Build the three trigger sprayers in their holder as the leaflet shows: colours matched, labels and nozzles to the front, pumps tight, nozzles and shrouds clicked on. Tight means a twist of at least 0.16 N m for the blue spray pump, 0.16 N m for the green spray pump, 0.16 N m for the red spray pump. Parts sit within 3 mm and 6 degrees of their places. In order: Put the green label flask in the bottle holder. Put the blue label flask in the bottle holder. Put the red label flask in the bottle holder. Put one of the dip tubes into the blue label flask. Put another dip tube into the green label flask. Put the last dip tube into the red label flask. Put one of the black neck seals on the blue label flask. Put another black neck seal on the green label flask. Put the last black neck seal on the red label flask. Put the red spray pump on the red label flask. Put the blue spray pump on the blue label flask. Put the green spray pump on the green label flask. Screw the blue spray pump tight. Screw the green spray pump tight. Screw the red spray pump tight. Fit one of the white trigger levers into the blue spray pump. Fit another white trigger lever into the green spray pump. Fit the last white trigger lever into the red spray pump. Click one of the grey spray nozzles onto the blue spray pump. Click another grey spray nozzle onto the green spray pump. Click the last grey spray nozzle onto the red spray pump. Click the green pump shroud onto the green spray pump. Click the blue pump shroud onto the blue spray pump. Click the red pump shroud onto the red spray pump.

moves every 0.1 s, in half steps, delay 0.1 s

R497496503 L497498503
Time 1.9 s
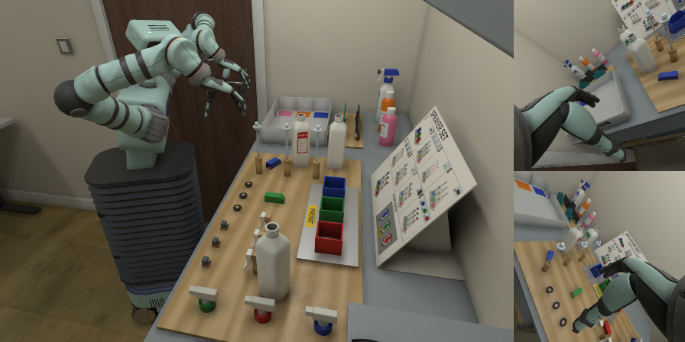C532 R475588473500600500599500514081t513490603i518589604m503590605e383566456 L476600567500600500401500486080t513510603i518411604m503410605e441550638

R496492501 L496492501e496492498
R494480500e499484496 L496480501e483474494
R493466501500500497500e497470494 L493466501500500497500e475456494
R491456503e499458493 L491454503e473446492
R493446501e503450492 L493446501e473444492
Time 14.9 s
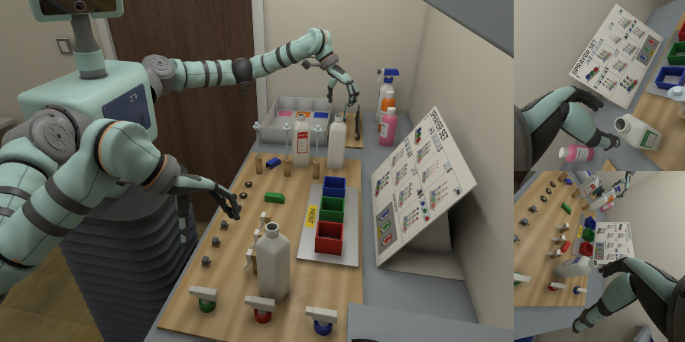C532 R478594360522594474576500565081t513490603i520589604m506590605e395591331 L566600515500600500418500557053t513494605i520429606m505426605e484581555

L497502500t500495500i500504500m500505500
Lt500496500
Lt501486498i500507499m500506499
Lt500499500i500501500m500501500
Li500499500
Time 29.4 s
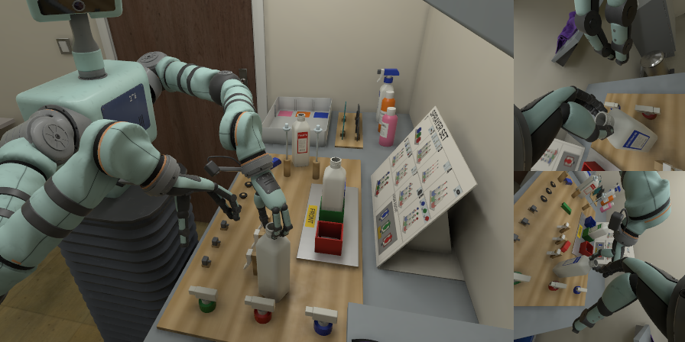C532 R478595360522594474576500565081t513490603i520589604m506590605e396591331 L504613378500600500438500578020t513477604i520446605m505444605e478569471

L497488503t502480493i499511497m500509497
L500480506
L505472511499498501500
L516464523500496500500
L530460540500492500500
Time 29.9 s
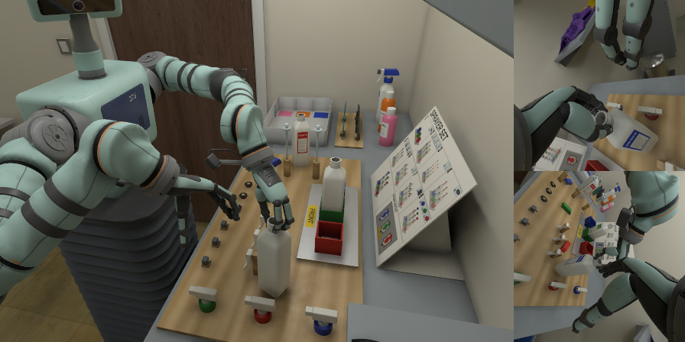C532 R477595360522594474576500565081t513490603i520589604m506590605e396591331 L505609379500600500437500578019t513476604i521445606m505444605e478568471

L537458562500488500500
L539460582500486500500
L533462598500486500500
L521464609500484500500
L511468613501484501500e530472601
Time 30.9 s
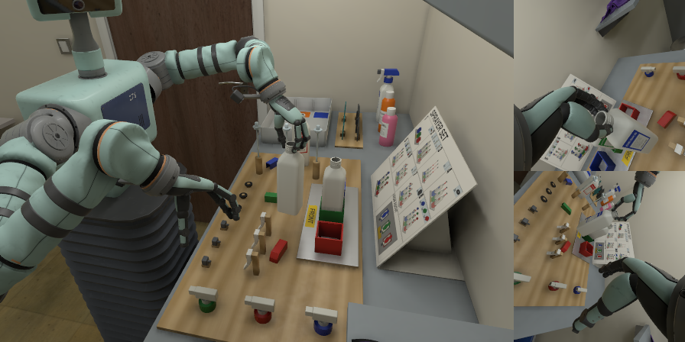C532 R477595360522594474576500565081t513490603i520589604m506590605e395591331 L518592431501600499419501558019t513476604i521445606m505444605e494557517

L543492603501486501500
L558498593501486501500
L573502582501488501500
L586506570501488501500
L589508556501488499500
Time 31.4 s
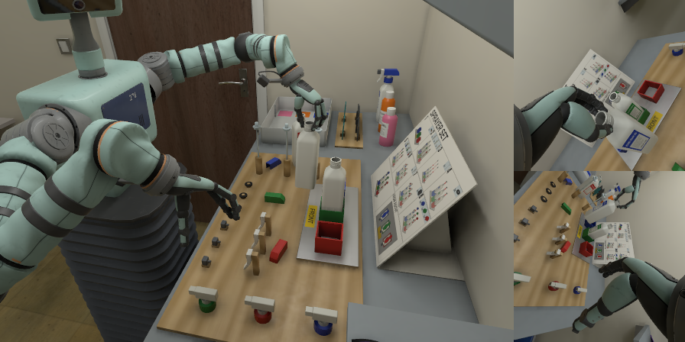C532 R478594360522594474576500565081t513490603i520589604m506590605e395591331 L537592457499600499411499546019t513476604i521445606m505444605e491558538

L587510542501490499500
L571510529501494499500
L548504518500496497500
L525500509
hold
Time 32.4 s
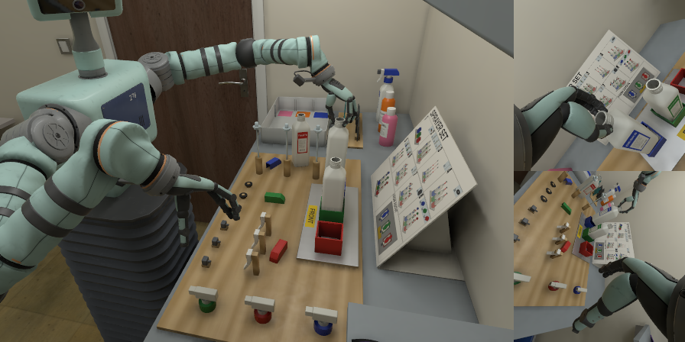C532 R478594360522594474576500565081t513490603i520589604m506590605e395591331 L554594464500600500409500541019t513476604i521445606m505444605e492561536

hold
hold
hold
hold
hold
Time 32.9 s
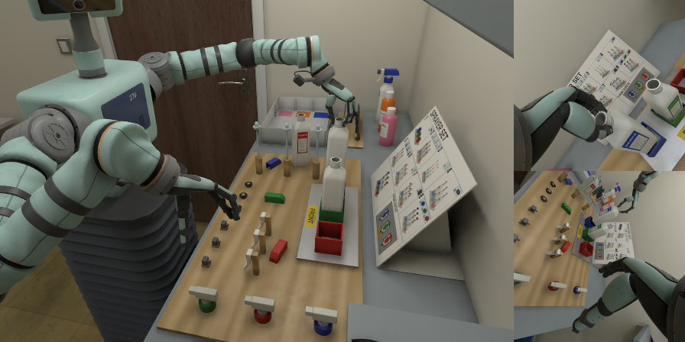C532 R478594360522594474576500565081t513490603i520589604m506590605e395591331 L554594464500600500409500541019t512477604i520446605m505444605e492561536

L497498500
L496500501497500500500
L497504503497502500500
L497510503499502499500
L497516503499502499500
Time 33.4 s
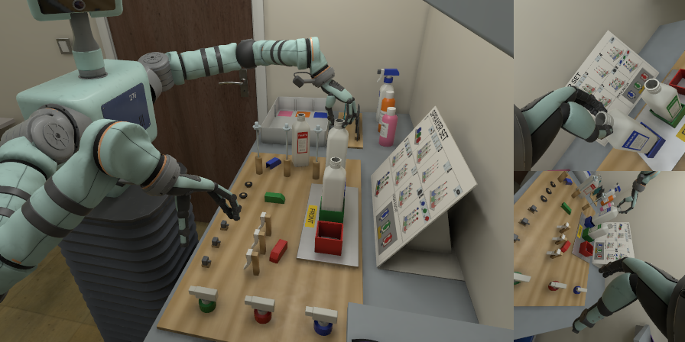C532 R478594360522594474576500565081t513490603i520589604m506590605e395591331 L554596464500600499409501542019t512477604i520446605m505444605e492563537

L497522503
L497532503
L499542501
L499542501
L497536503
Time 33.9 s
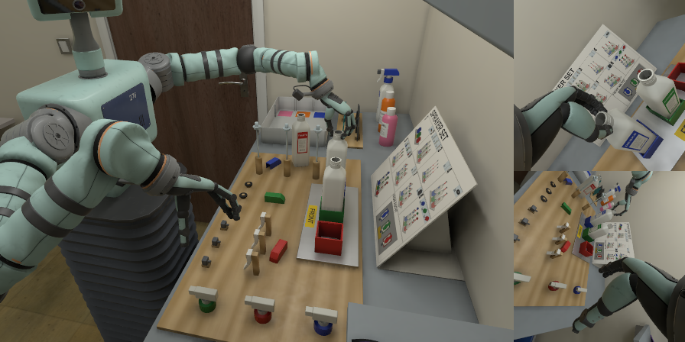C532 R478595360522594474576500565081t513490603i520589604m506590605e395591331 L554605464500600498410501543019t512477604i520446605m505444605e492567538

L497524503
L499510501
L499502501
hold
hold
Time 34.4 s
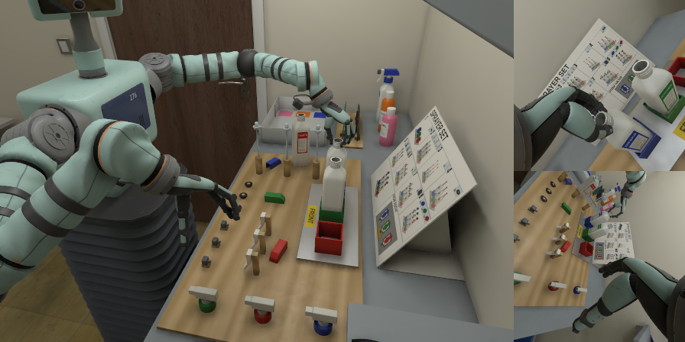C532 R478594360522594474576500565081t513490603i520589604m506590605e395591331 L554610464501600498410501543019t512477604i520446605m505444605e492570538

hold
Lt502490497i499506498m500505498
Lt501500500i500501500m500501500
Lt500501500i500499500m500499500
Lt499501500i500498500m500498500
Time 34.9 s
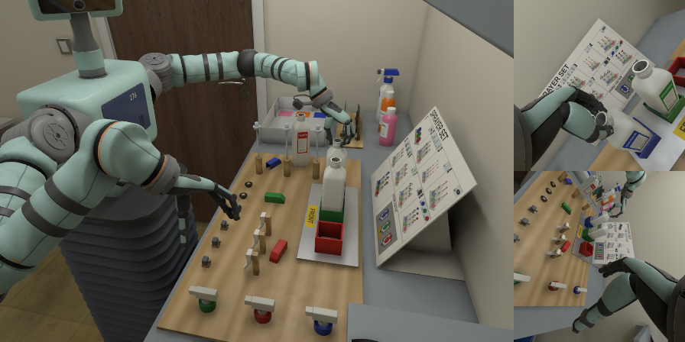C532 R478595360522594474576500565081t513490603i520589604m506590605e395591331 L554610464501600498410501543021t512479605i520445606m505444605e492570538

Lt499501500i500498500m500497500
Lt500502500i500497500m500497500
Lt500508500i500491500m500492500
Lt501508500
Lt501506500m500495500
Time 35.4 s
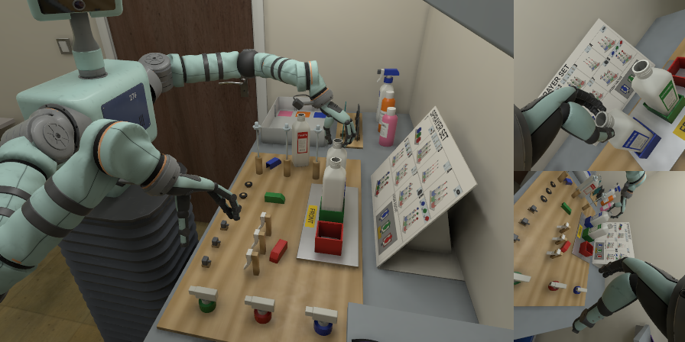C532 R478595360522594474576500565081t513490603i520589604m506590605e395591331 L554610464501600498410501543033t512483605i520438606m505437605e492570538

hold
hold
hold
L497492503
L496484504500498500500
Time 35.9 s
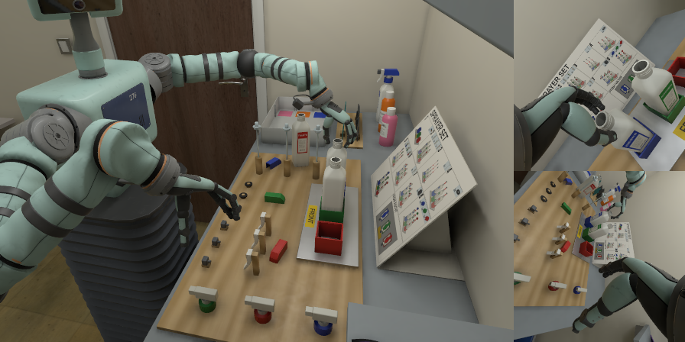C532 R478595360522594474576500565081t513490603i520589604m506590605e395591331 L554610464501600498410501543040t513487605i520435606m505434605e492570538

L493474515500490500500
L488462531500480500500
L482458550500464500500
L474460571500450500500
L468468585500440500500
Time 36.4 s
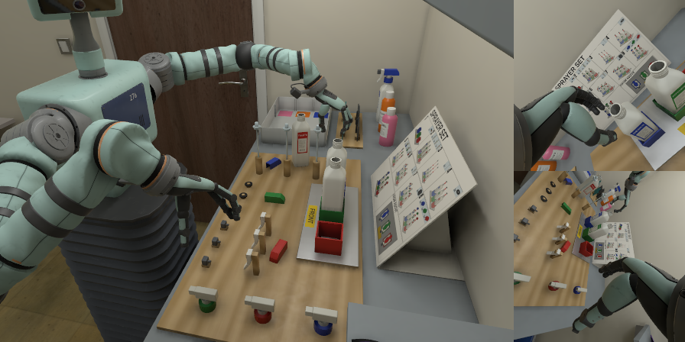C532 R478595360522594474576500565081t513490603i520589604m506590605e395591331 L550601475501600498402502517040t513487605i520435606m505434605e489563545

L468482594501434501500
L466492595501432501500
L466500598501432501500
L466506598501434504500
L465510597501434504500
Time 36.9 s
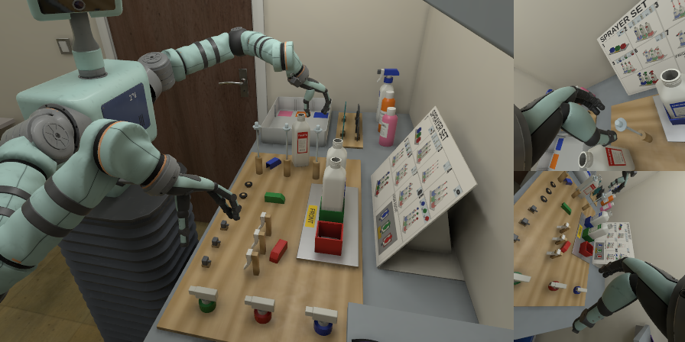C532 R478594360522594474576500565081t513490603i520589604m506590605e395591331 L542600498502600499408501462040t513487605i520435606m505434605e484556555

L468508591503434503500
L471506583501440501500
L477502566501452501500
L483500543501466501500
L489500524501480501500
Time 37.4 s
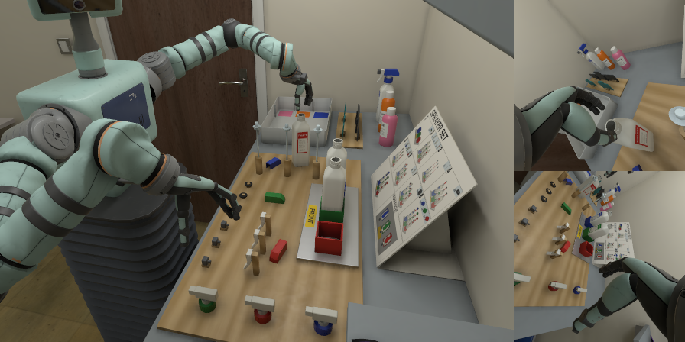C532 R478594360522594474576500565081t513490603i520589604m506590605e395591331 L535602520501600500442500419040t513487605i520435606m505434605e478549562

L496498510
hold
hold
hold
hold
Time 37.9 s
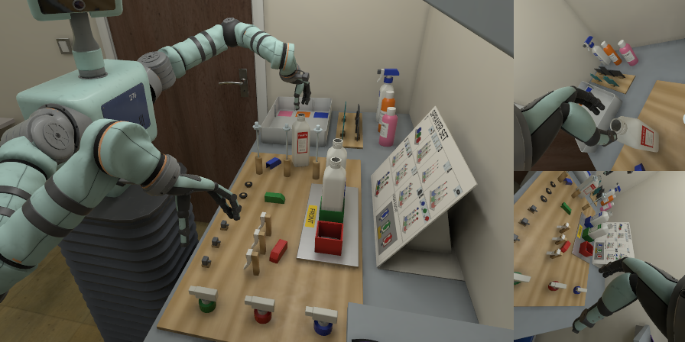C532 R478594360522594474576500565081t513490603i520589604m506590605e395591331 L534602521501600500444500417040t513487605i520435606m505434605e478549562

hold
hold
L499502501
L497506503
L497514503
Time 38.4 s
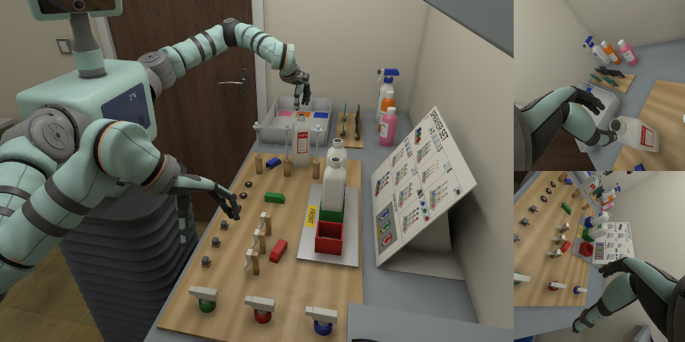C532 R478594360522594474576500565081t513490603i520589604m506590605e395591331 L534603521500600500444500417040t513487605i520435606m505434605e478549562

L497522503
L496526501499500501500
L496528501
L499526501
L499520501500502500500
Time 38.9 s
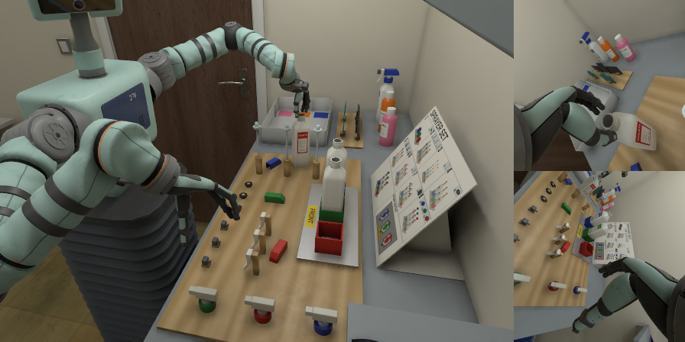C532 R478594360522594474576500565081t513490603i520589604m506590605e395591331 L534610521500600500444500417040t513487605i520435606m505434605e478552562

L499512501
L499508501
hold
hold
hold
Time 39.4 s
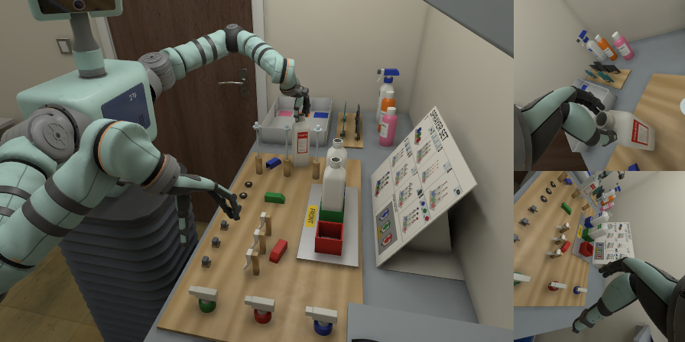C532 R478594360522594474576500565081t513490603i520589604m506590605e395591331 L534613521500600500444500417040t513487605i520435606m505434605e479554562

Lt500494500i500505500m500505500
hold
Lt500494500i500506500m500505500
Lt500495500i500506500m500505500
Lt500495500i500506500m500505500
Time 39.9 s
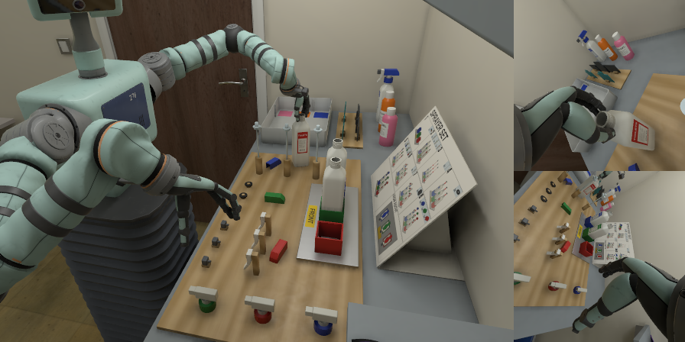C532 R478594360522594474576500565081t513490603i520589604m506590605e395591331 L534613521500600500444500417028t513481605i520441606m505440605e479554562

Lt500496500i500506500m500505500
Lt500500499m500505500
Li500501499m500505500
Lm500505500
Lm500503500
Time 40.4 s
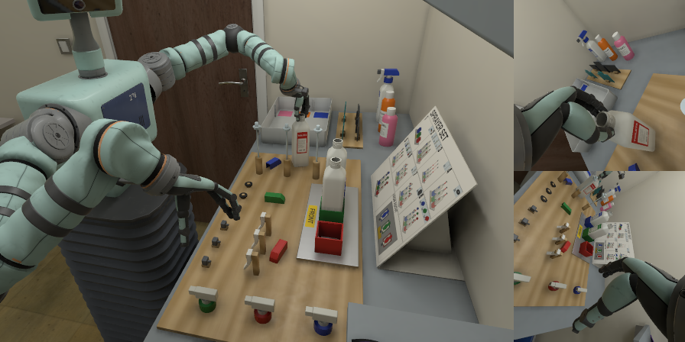C532 R478594360522594474576500565081t513490603i520589604m506590605e395591331 L534613521500600500444500417023t513481604i520445605m505447605e479554562

Lt501492499i499505499m500502499
Lt501484496i499509498m500505497
Lt501487498i499507499m500504498
Lt501487497i499507498m500505497
L496494501t501486497i499508498
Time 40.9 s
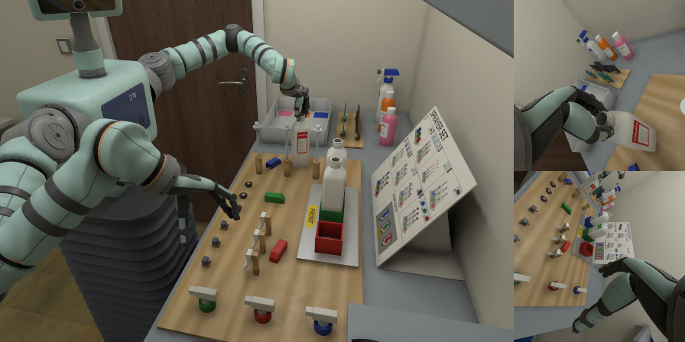C532 R478594360522594474576500565081t513490603i520589604m506590605e395591331 L534613521500600500444500417020t513480604i520446605m505448605e479554562

L496490501m500506498
L497478500t501485496
L500462497500502500500m499506498
L500444492500508500500t501485496i498509497
L500424483500516500500t501484496
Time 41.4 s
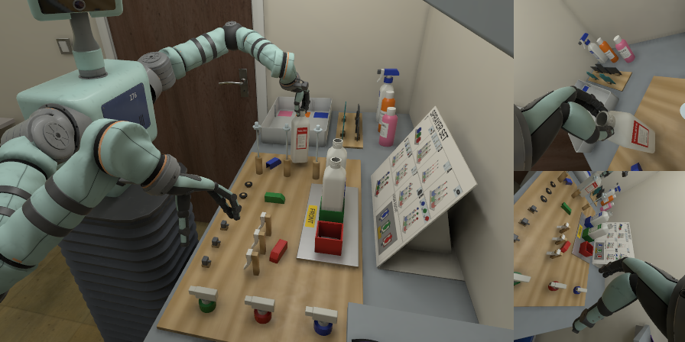C532 R478594360522594474576500565081t513490603i520589604m506590605e395591331 L534607521500600500442500418019t513479604i520446605m505447605e478552562

L502406476500526500500
L503392475500534500500
L502386473500538500500t501487497i499508498
L501386469500542500500
L498394458500546500500
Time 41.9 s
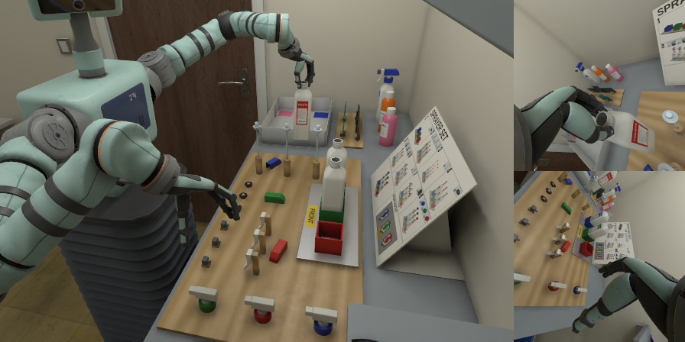C532 R478594360522594474576500565081t513490603i520589604m506590605e395591331 L535577513499600500418500442019t512479604i520446605m505448605e475542562

L494410442499548499500
L491430423499546499500t501485496
L484454405500544500500t501483495i498509497m500507497
L481478393500540500500t502481495i498510497
L480496389499536499500t502481494i498511496m500508496
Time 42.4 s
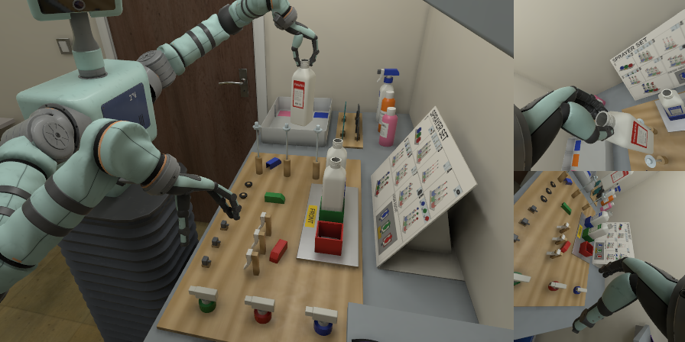C532 R478594360522594474576501565081t513490603i520589604m506590605e395591331 L533561493499600500402500478019t512479604i520446605m505448605e478538554

L479506388497534500500e536514436
L480516389497532500500
L480524389499530499500
L483526389499530499500
L486532389497532500500
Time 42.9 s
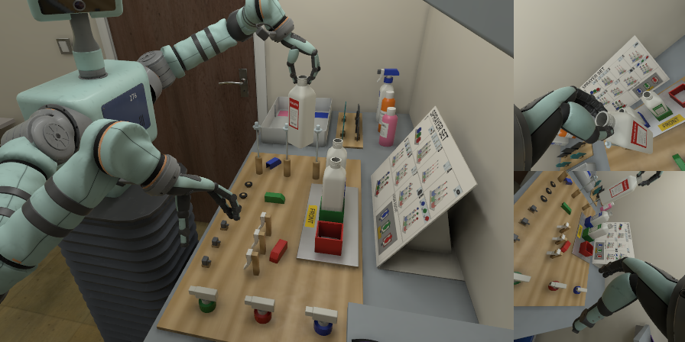C532 R478594360522594474576501565081t513490603i520589604m506590605e395591331 L528565461500600501400500510019t512479604i520447605m505448605e487540536

L490536394497534500500
L498542397499540499500
L508550401499546499500
L521556406497550500500
L535562415497554500500
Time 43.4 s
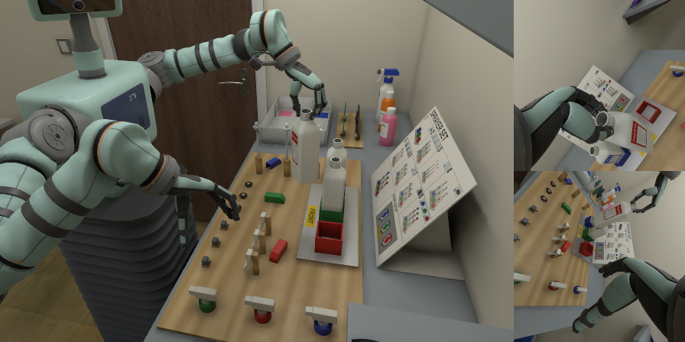C532 R478595360522594474576500565081t513490603i520589604m506590605e395591331 L529578429499600501414499551019t512479604i520447605m505448605e493555511

L543564426497552497500
L545562437497548497500
L538550453497536497500
L526534470497524497500
L514518486499512499500m500507497
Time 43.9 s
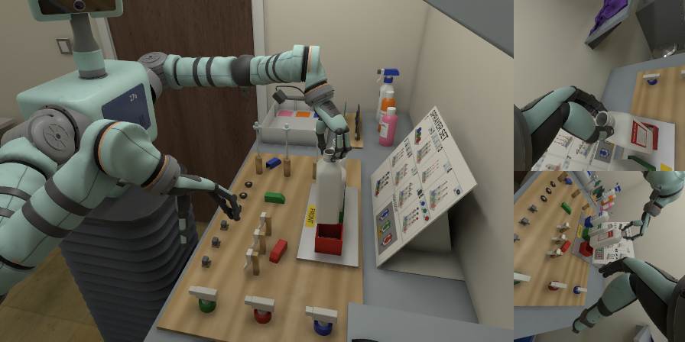C532 R478595360522594474576500565081t513490603i520589604m506590605e395591331 L539593413499600501439499579019t512479604i520447605m505448605e491565495

L504506499499504499500
hold
hold
hold
hold
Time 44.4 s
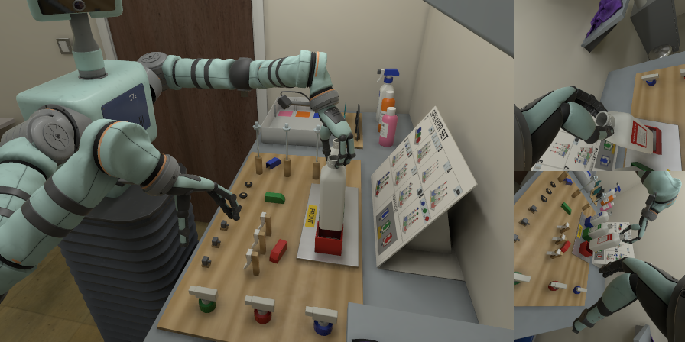C532 R478594360522594474576500565081t513490603i520589604m506590605e395591331 L540594411500600500442500581019t512479604i520447605m505448605e490567492

L499498501
L499498501499502501500
L500500503497502503500
L500504503496504504500
L500508503496504504500
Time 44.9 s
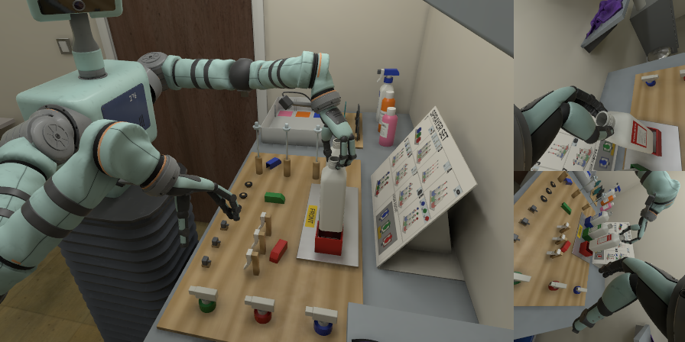C532 R478595360522594474576500565081t513490603i520589604m506590605e395591331 L541595411498600499443500582019t512479604i520447605m505448605e490567491

L498512504497502503500
L498516504
L497522503497500500500
L497534503
L498540504
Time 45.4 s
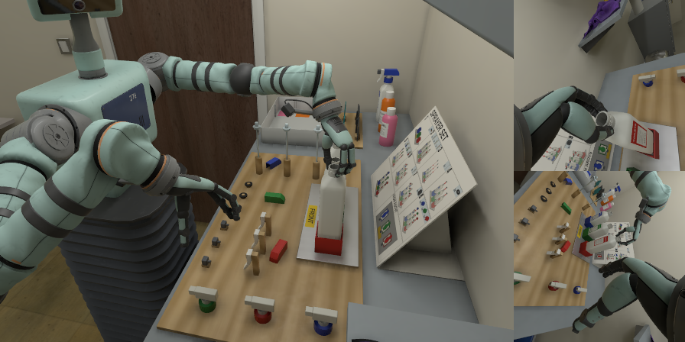C532 R478595360522594474576500565081t513490603i520589604m506590605e395591331 L541601411496600496444501583019t512479604i520447605m505448605e490570492

L498538504
L497534503
L497522503t501481494i499512496m500506498
L497510503
hold
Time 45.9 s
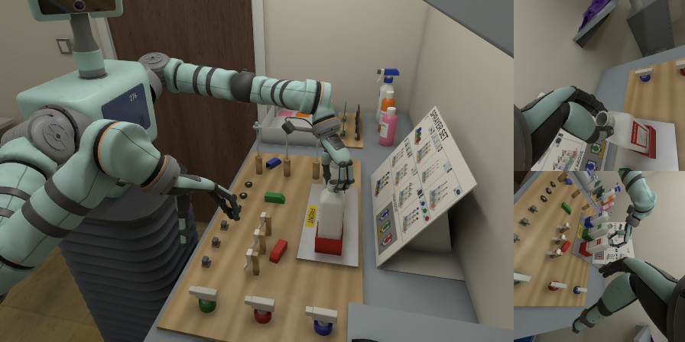C532 R478595360522594474576500565081t513490603i520589604m506590605e395591331 L541610411496600496444501583019t512479604i520447605m505447605e490576493

hold
hold
hold
Lt501486496i498509497m500506498
Lt500495499i499503499m500502499
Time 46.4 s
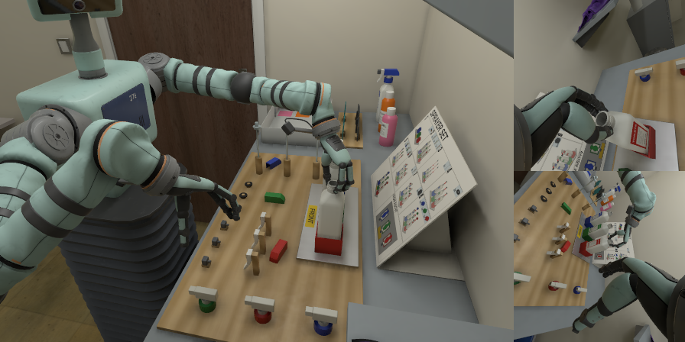C532 R478595360522594474576500565081t513490603i520589604m506590605e395591331 L541611411496600496444501583019t512478604i521447605m505447605e490577493

Lt500501500i500499500m500499500
Lt500501500i500499500
Lt500501500i500498500m500498500
Lt500502500i500498500m500497500
Lt500505500i500493500m500493500
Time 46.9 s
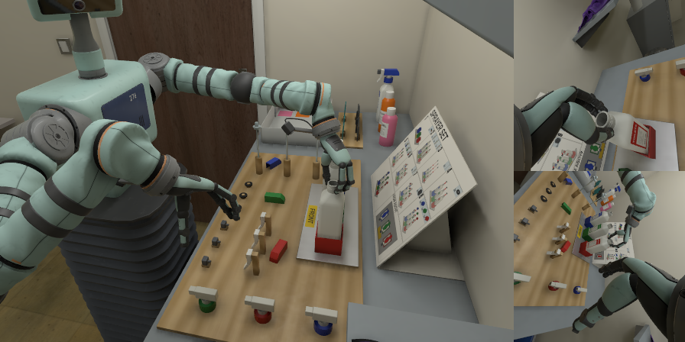C532 R478595360522594474576500565081t513490603i520589604m506590605e395591331 L541611411496600496444501583023t512481604i521445605m505445605e490577493

Lt501508500i500490500m500490500
Lt501506500i499492500
Lt501502500
hold
hold
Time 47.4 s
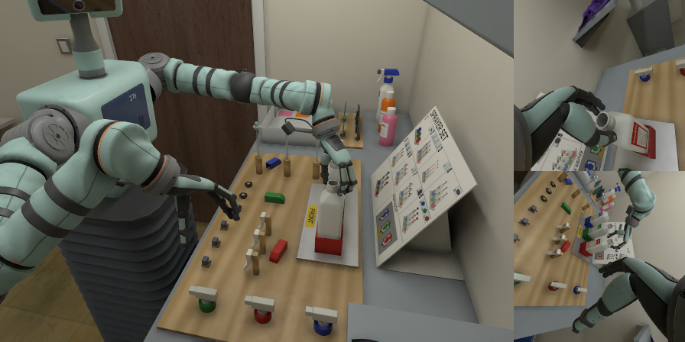C532 R478595360522594474576500565081t513490603i520589604m506590605e395591331 L541611411496600496444501583040t512488604i520435605m505435605e490577493

hold
L497488506m501499500
L498478510
L499464528500502500500
L499452548501502499500
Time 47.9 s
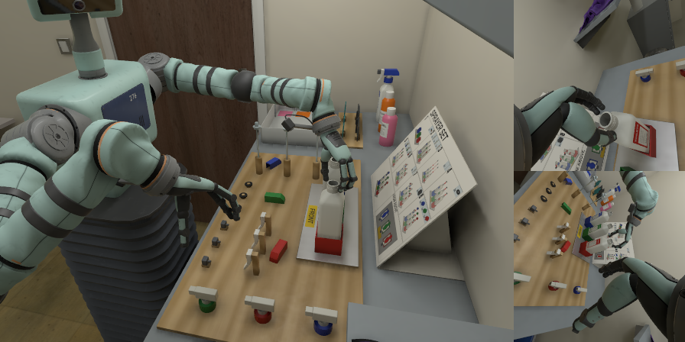C532 R478595360522594474576500565081t513490603i520589604m506590605e395591331 L541608412496600496444501583040t513487604i520435605m506434605e490576493

L501448574
L502452598501502499500
L503464613
L504478620501502501500
L504492620503502500500
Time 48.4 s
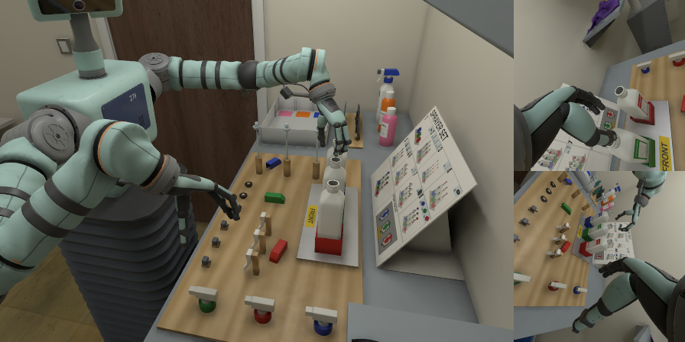C532 R478594360522594474576500565081t513490603i520589604m506590605e395591331 L542597436498600497445502584040t513487604i520435605m506434605e494574514

L504502620503502500500
L503510622503502500500
L501516623503504500500
L503518622
L503518619501502501500
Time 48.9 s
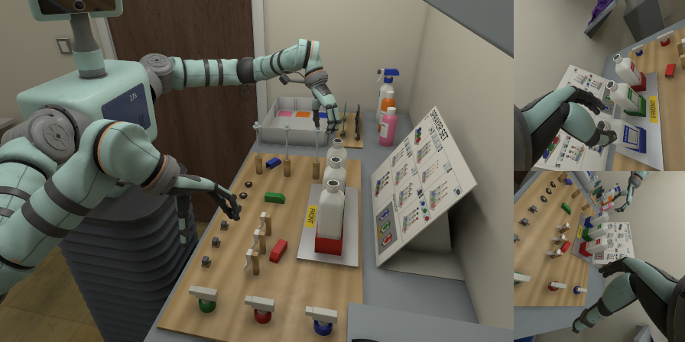C532 R478595360522594474576500565081t513490603i520589604m506590605e395591331 L544599468500600499447501585040t513487604i520435605m506434605e490578541

L501514612503502500500
L502510600
L500504572
L499500545501502499500
L501500521
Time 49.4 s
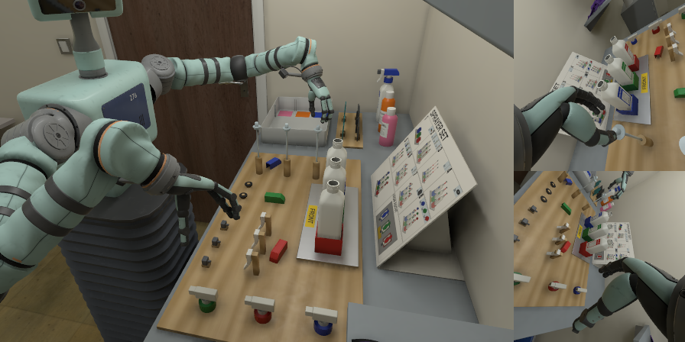C532 R478594361522594474576500565081t513490603i520589604m506590605e395591331 L545602494500600500448500586040t513487604i520435605m506434605e482580559

L500498506
hold
hold
hold
L497502500t500495500i500505500m500505500
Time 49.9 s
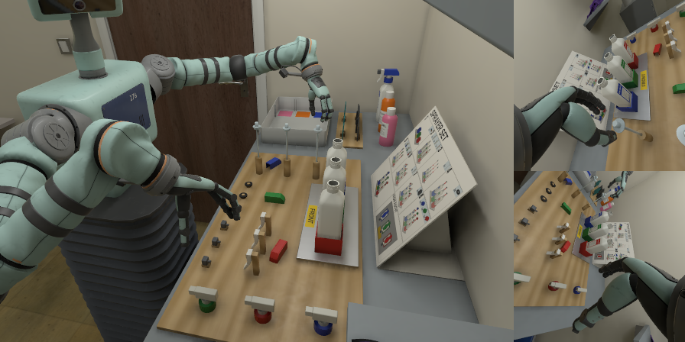C532 R478594360522594474576500565081t513490603i520589604m506590605e395591331 L545602495501600500449500586040t513487604i520435605m506434605e481580561

L497508500
L499516501t500495500i500505500m500505500
L499524501t500499500i500501500m500502500
L497526500t500495499i500503499m500503499
L497524500499500501500t500499500i500501500m500502500
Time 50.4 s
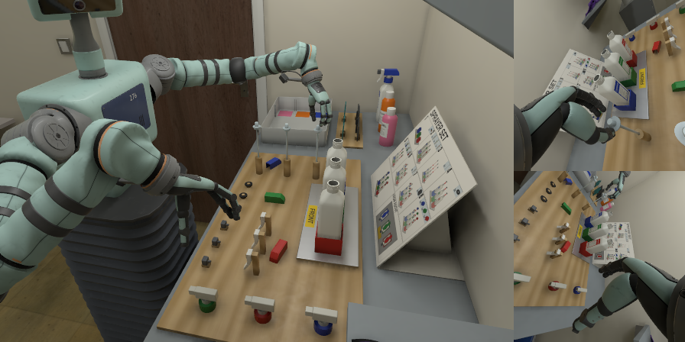C532 R478594360522594474576500565081t513490603i520589604m506590605e395591331 L545607495501600500449500586030t513482604i520440605m506439605e480582561

L499516501t500497500i500502500m500502500
L499508501t501490498i499506499m499505499
Lt500498500i500501500m500501500
Lt500502500i500499500m500499500
Lt499505501
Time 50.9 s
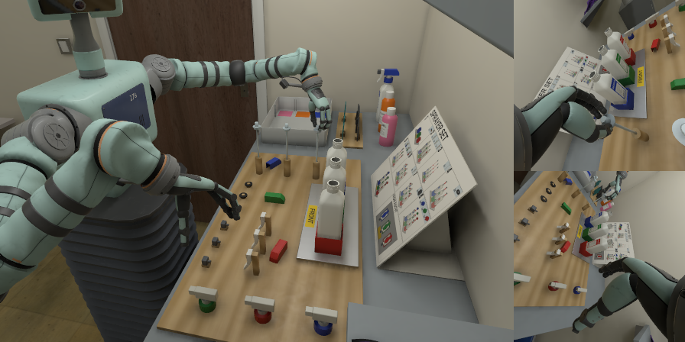C532 R478594360522594474576500565081t513490603i520589604m506590605e395591331 L545611495500600500449500586019t513476603i520444605m505443605e480584561

hold
Lt500499500i500502500m500502500
Lt500496500i500504500m500504500
Lm500504500
Lt500496500i500504500m500504500
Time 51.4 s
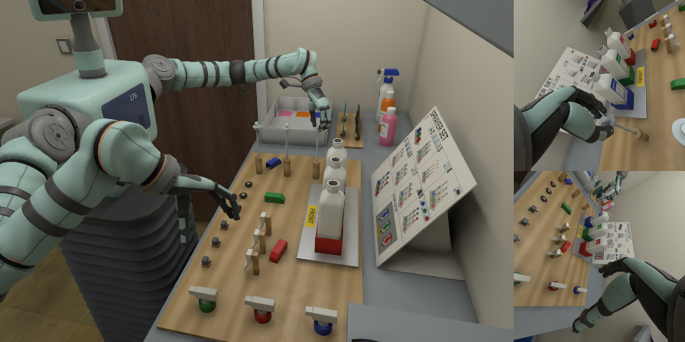C532 R478594360522594474576500565081t513490603i520589604m506590605e395591331 L545611495500600500449500586020t513477604i520445605m505444605e480584561

Lt500497500i500504500m500504500
Lt500497500i500504500m500504500
Lt500497500i500504500m500504500
Lt500497500i500504500m500505500
Lt500497500i500505500m500505500
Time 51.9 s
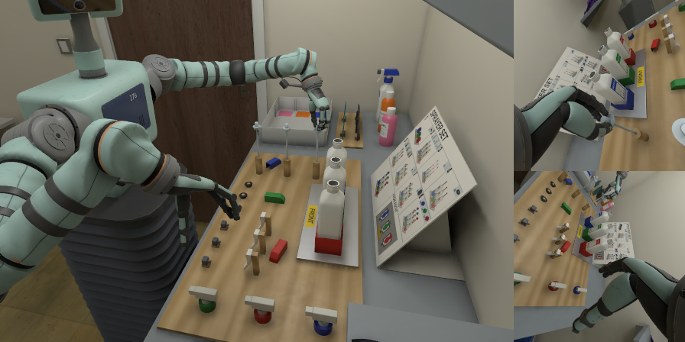C532 R478594360522594474576500565081t513490603i520589604m506590605e395591331 L545611495500600500449500586009t513472604i520451605m505451605e480584561

Lt500497500i500505500m500505500
Lt500501500i500501500m500503500
Lt500496499i499501499m500501499
Lt501491497i499503498m500502498
hold
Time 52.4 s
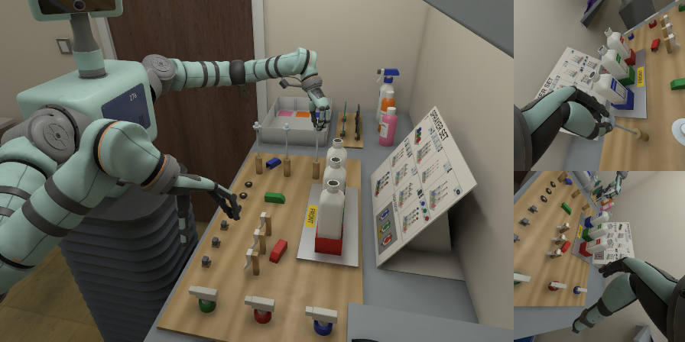C532 R478594360522594474576500565081t513490603i520589604m506590605e395591331 L545611495500600500449500586006t513472604i520453605m506454605e480584561

Lm499503499
L497488500i499504499
L497476500
L499458501
L499442501
